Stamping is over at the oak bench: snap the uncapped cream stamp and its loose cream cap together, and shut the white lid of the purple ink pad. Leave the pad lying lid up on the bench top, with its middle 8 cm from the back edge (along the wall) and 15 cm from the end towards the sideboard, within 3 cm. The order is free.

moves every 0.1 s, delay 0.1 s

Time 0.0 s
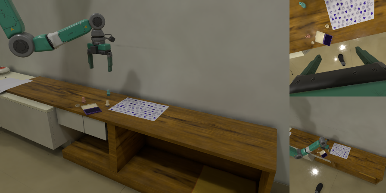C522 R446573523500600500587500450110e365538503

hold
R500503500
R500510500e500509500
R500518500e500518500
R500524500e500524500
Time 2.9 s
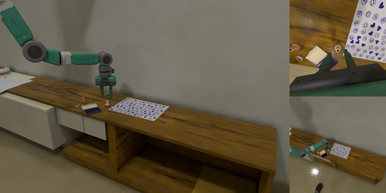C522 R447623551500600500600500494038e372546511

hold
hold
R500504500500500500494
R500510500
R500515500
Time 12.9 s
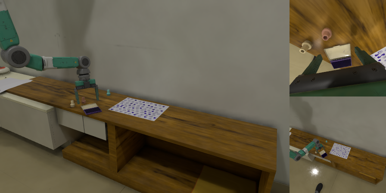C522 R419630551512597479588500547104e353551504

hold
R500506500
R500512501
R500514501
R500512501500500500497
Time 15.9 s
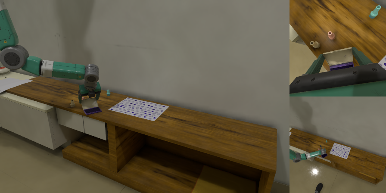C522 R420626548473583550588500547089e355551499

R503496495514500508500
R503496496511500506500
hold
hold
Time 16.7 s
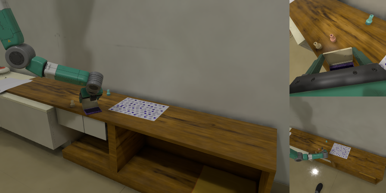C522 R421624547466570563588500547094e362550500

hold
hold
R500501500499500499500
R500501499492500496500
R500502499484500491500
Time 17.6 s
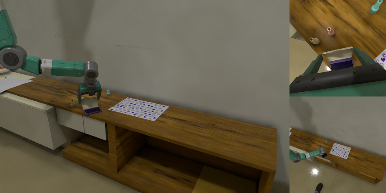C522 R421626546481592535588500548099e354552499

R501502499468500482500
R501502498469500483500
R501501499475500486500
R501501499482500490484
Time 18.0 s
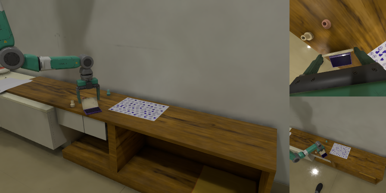C522 R422626546503600494588500547099e350552500

R501500499490500494500
hold
hold
R500500499501500501500
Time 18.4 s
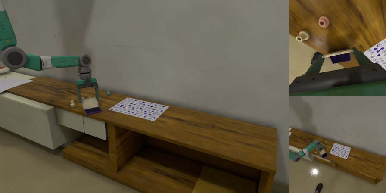C522 R422626546510598482588500547089e351552502

R501499498507500504500
R502498495514500508500
R504497492522500512500
R505496490527500515500
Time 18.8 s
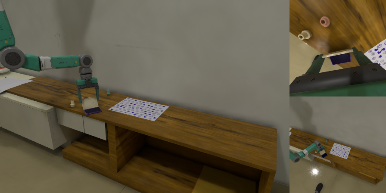C522 R422626544503600494588500548089e350552500

R506497489529500516500
R506498489530500517500
R506501489530500517500
R506502489529500516500
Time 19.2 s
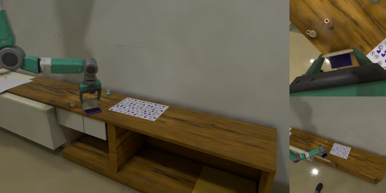C522 R424624540482593533588500548089e352552498

R506503490524500514500
R504503493518500510510
R502502496510500506509
hold
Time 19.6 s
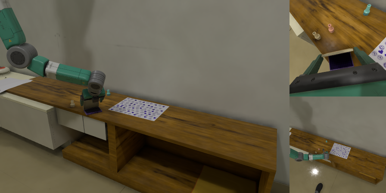C522 R426625537468574559588500548099e364550500

R500500500500500500500
R500499501498500499500
R499491501492500496500
R498482502485500492500
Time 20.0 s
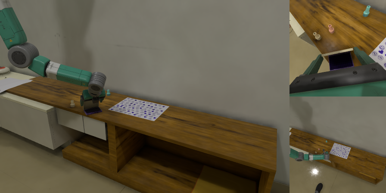C522 R426625537468574559588500548099e365550500

R497480503478500488500
R498486503474500485500
R500493502471500484500
R500499501472500484463
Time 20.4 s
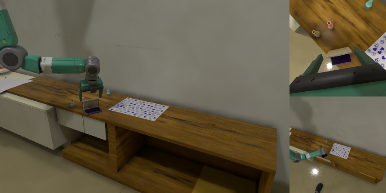C522 R426618538482592534588500548099e354552498

R500502501475500486500
R500503500479500488500
R500504499487500493500
R501505498
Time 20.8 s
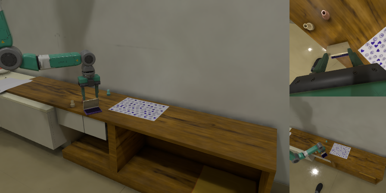C522 R426619538499600502588500547062e350552498

R504506493
R507507488
R508511484
R508515483500500500500
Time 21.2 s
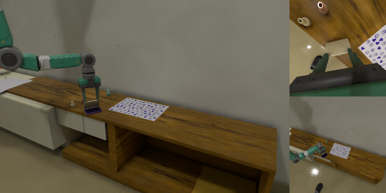C522 R428621535500600500588500547062e350552498

R509518484
R508520486
R506520490
R503520493
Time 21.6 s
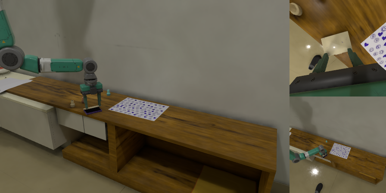C522 R431628529500600500588500547062e351552498

R501517497
R499514499
R498509500
R498506500
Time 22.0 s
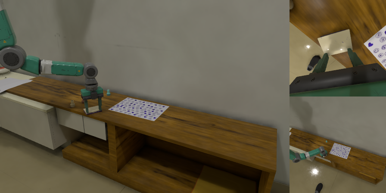C522 R431633528500600500588500547061e353552499

R499501500
R499496501501500501500
R496494506509500505500
R494494512518500510540
R494495514522500512540
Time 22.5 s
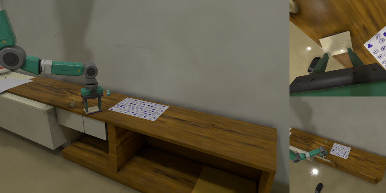C522 R430632529496600507588500547062e353552499

R495496512521500511535
R496497508513500507500
R497499503506500503500
hold
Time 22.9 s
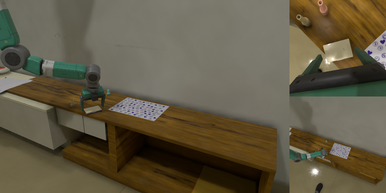C522 R429631533484594530588500547104e356551499

hold
R501500500
hold
hold
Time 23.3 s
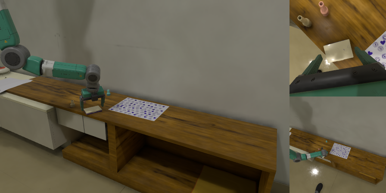C522 R428631533484594530588500547104e356551499

hold
R499501501500499500500
R499502503500497500500
R500505504500497500500
R500508503500497500500
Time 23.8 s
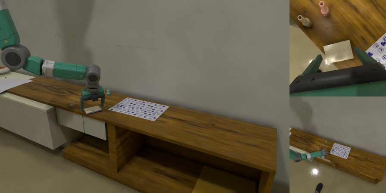C522 R428631534483594530587500550104e357551499

R500510502
R500509500
R500506500
hold
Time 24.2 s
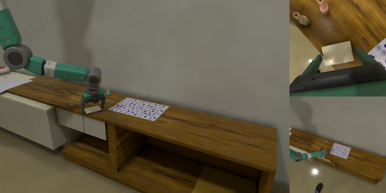C522 R428635534483594530586500551104e359551500

hold
R500500500500500500479
hold
hold
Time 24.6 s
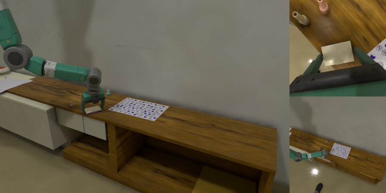C522 R428635534483594530586500551090e359551500

hold
R500498500
R500491500
R500481501
R500468506500501500500
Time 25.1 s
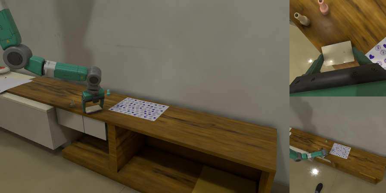C522 R428633534483594530586500551089e358551500

R502459513500503500500
R504466521500509500500
R505479527500516501500
R506492532500520501500
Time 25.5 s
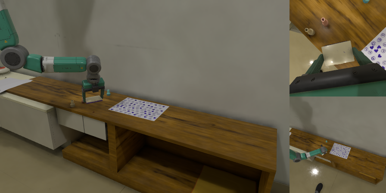C522 R429620540486594531590499544089e355551499

R507497536500521500500
R507500539500521500500
R507501539501521500500
R507502539501521500500
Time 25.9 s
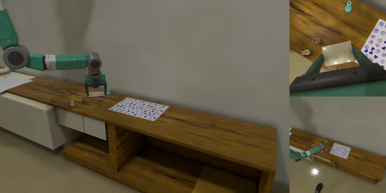C522 R432619554494594533599501517089e356551501

R508501539500521499500
R508501539500521499500
R508500539500520500500
R507501537500520500500
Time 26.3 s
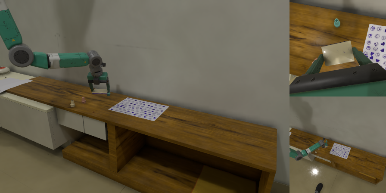C522 R435620569504594534599500488089e359550505

R508501537500521500500
R507501537500521500500e513495515
R506500535501519500500e514494515
R506500527501515499500
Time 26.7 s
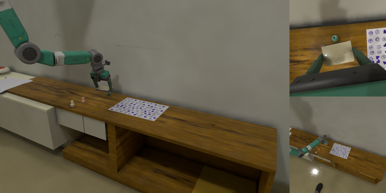C522 R438620584513594531592500462089e364549512

R504500518500510500500
R501501509500505500500
hold
R500500500
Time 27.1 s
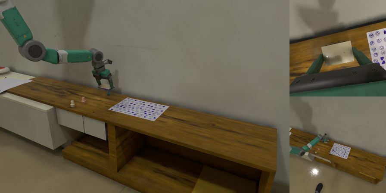C522 R440620591517594530587500450089e367547516

hold
hold
B500499500
B500495500
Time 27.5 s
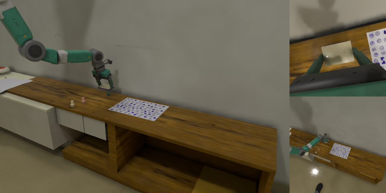C522 R440620591517594530587500450089e367547516

B500489500
B500482500
B500476500
B500471500
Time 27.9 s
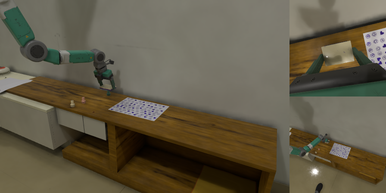C522 R444620588517594530587500450089e370547514

B500465500
B500459500
B500454500
B500450500
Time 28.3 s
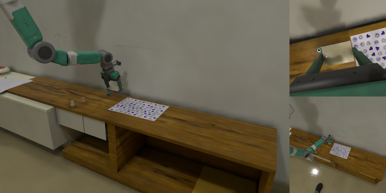C522 R457620581517594530587500450089e382547507

B500445500
B500441500
B500437500
B500433500
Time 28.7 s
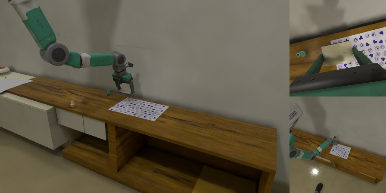C522 R477620569517594530587500450089e401547497

B500431500
B500428500
B500426500
B501424500
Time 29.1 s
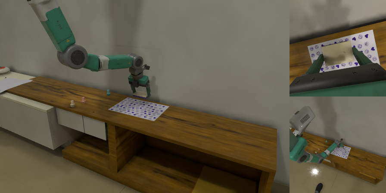C522 R502620555517594530587500451089e426547482

B501423500
B500422500
B499422500
B500421500
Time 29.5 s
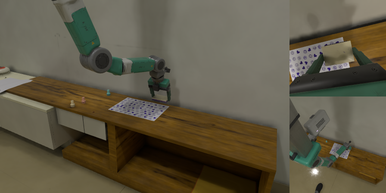C522 R529620540517594530587500451089e453547467

B501421500
B500423500
B500425500
B500427500
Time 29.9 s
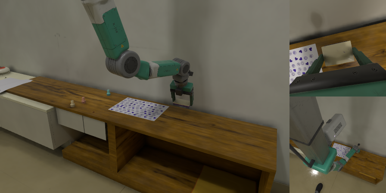C522 R557620524517594530587500451089e481547451

B500430500
B500433500
B500435500
B500438500
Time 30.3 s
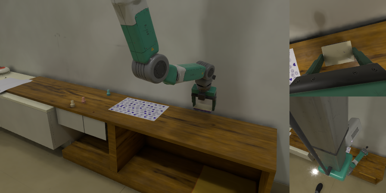C522 R582620509517594530587500451089e506547437

B500443500
B500447500
B500453500
B500457500
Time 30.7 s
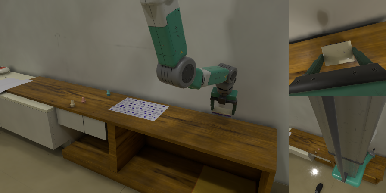C522 R602620498517594530587500451089e527547425

B500463500
B500468500
B500474500
B500480500
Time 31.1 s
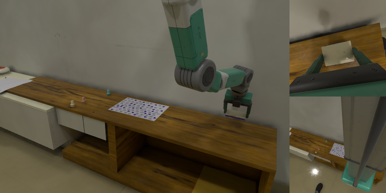C522 R615620490517594530587500451089e541547417

B500486500
B500492500
hold
hold
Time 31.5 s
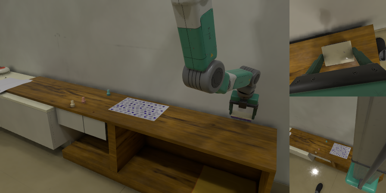C522 R619620488517594530587500451089e546547414

hold
hold
hold
R501507499
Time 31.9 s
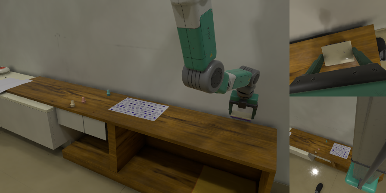C522 R619620488517594530587500451089e546547414

R503515498
R505525497
R506529497
R505526498
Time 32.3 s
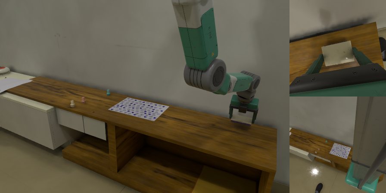C522 R620627487517594530587500451089e548546415

R503518498
R501512499
R500509499500500500514
R500506500
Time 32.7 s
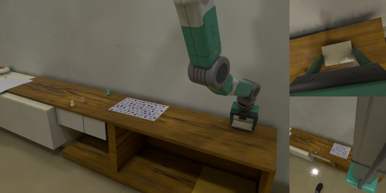C522 R621634487517594530587500450090e551544417

hold
hold
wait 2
R500492500
R499481499
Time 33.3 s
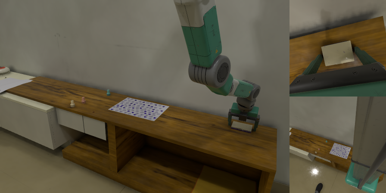C522 R621635487517594530587500450103e552544418

R495466496
R490455491
R484450484
R479454480
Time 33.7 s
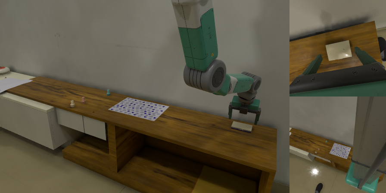C522 R620623485517594530587500451103e546547413

R481465482
R486476487
R494488494
hold
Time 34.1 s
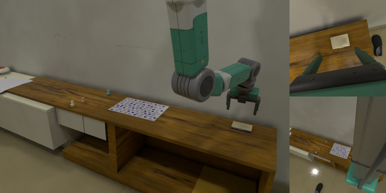C522 R613609479517594530587500450103e537550405

hold
hold
hold
hold
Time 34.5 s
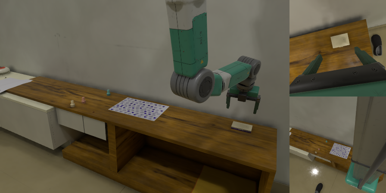C522 R612608478517594530587500450103e537550404

hold
hold
hold
hold
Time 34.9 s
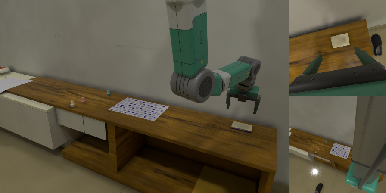C522 R612608478517594530587500450103e537550404

done
